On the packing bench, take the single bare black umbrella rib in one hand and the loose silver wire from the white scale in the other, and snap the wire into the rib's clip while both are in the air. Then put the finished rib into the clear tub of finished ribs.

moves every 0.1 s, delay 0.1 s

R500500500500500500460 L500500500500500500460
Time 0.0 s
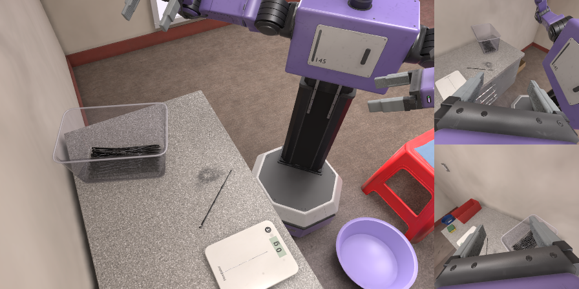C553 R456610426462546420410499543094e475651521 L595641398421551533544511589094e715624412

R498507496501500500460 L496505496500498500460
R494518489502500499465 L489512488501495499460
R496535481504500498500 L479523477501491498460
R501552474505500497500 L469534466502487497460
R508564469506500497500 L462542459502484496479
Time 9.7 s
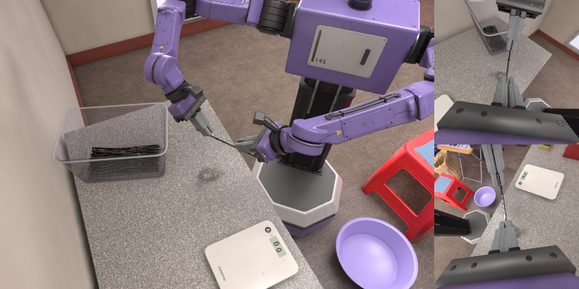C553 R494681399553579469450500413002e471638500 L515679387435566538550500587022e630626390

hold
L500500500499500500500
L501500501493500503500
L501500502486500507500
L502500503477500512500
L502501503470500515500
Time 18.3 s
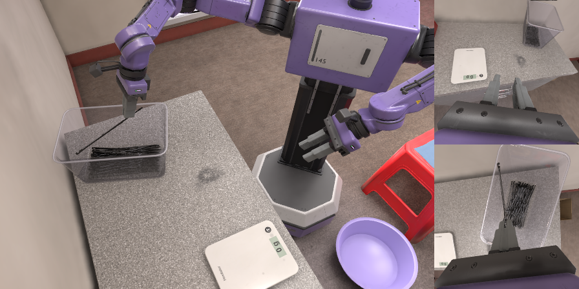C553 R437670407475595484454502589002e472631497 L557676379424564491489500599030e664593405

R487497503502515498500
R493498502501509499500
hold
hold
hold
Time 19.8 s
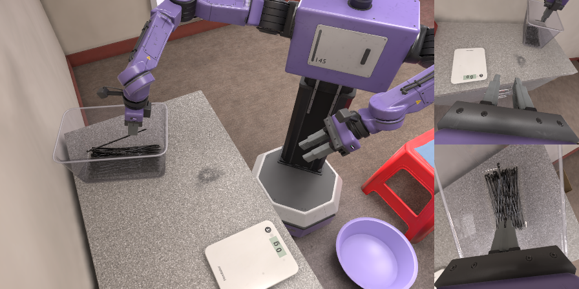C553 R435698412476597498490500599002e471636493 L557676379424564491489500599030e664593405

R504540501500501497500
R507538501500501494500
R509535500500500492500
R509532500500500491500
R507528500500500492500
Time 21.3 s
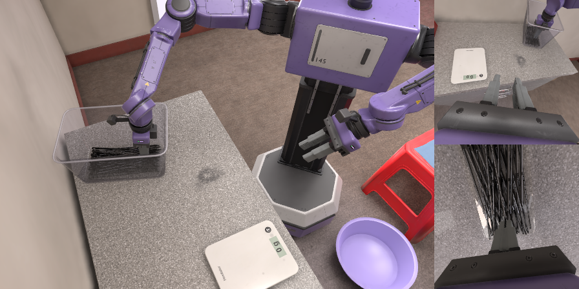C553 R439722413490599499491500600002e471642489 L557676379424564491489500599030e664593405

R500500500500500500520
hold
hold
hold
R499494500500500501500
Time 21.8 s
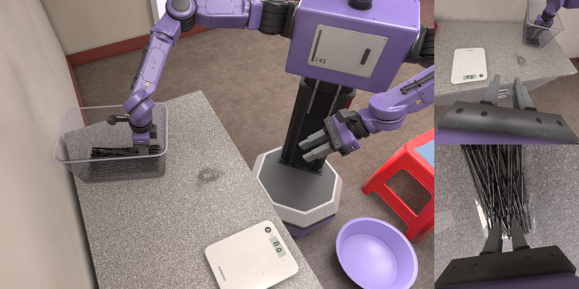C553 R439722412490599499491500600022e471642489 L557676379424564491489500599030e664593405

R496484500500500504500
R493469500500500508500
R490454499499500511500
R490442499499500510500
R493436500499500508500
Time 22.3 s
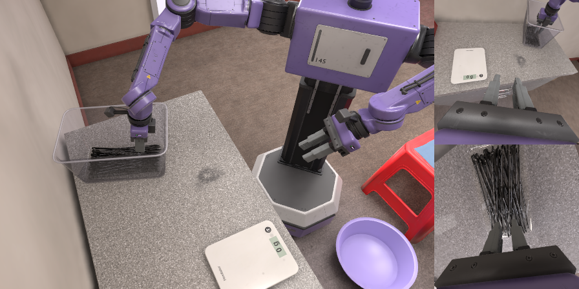C553 R436712412481598498491500600022e471640491 L557676379424564491489500599030e664593405

R498435501500500505500
R502436503500500504500
R510441509500500506500
R522449518500500511500
R531461526499500515500
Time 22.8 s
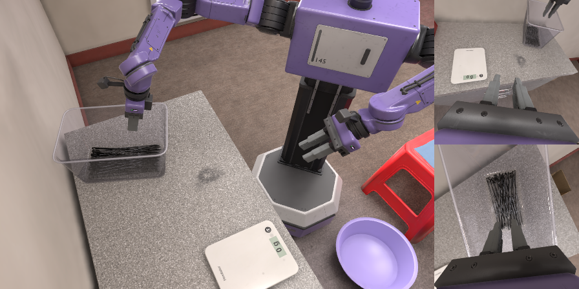C553 R437686414473596497490500600022e472635496 L557676379424564491489500599030e664593405

R535472529499500517500
R533481527499500516500
R527487522499501513500
R519492515500501509500
R511496509
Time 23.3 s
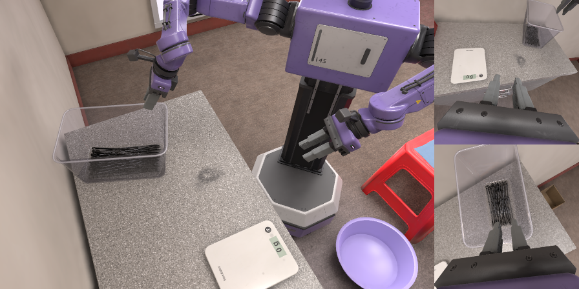C553 R449676424453588495490501600022e472641509 L557676379424564491489500599030e664593405

hold
hold
R501501501500500500500
hold
hold
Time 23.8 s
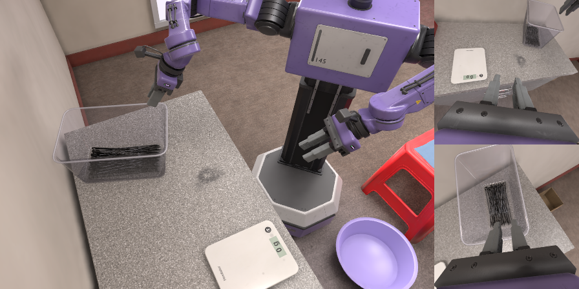C553 R451675426450587495491500600022e472643510 L557676379424564491489500599030e664593405

R500500500
hold
hold
hold
hold
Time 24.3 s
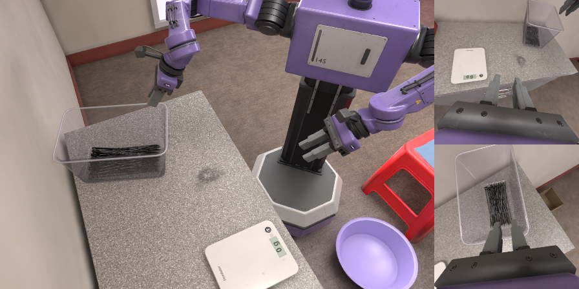C553 R451675426450587495491500600022e472644511 L557676379424564491489500599030e664593405

hold
hold
hold
hold
hold
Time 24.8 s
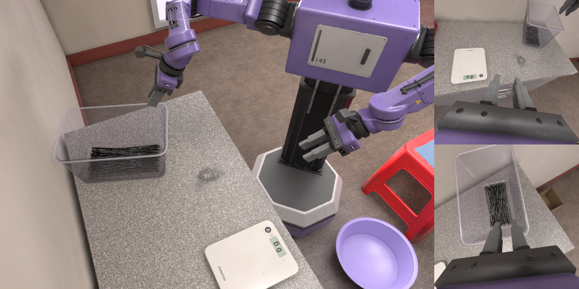C553 R451675426450587495491500600022e472644511 L557676379424564491489500599030e664593405

done
